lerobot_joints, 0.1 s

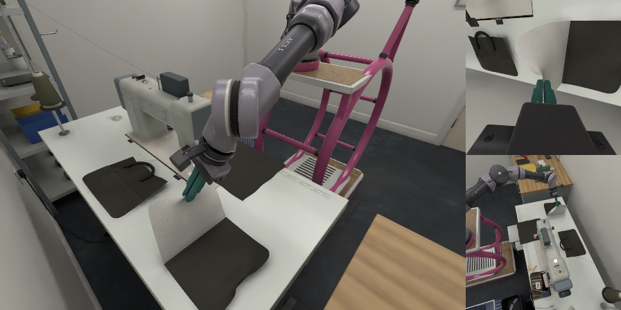R joints -38 79 -46 47 -140 -69 41, 999 110 915, 23 -39 -89, 13 92 -37, 2. Camera 1191 432 1287, -58 -56 -59, -69 72 -1
{"j1.pos": -38.4, "j2.pos": 78.6, "j3.pos": -46.1, "j4.pos": 47.2, "j5.pos": -139.9, "j6.pos": -69.5, "j7.pos": 40.7, "grip.pos": 3}

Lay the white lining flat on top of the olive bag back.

{"j1.pos": -40.2, "j2.pos": 82.3, "j3.pos": -48.3, "j4.pos": 39.8, "j5.pos": -140.0, "j6.pos": -73.7, "j7.pos": 48.1, "grip.pos": 1}
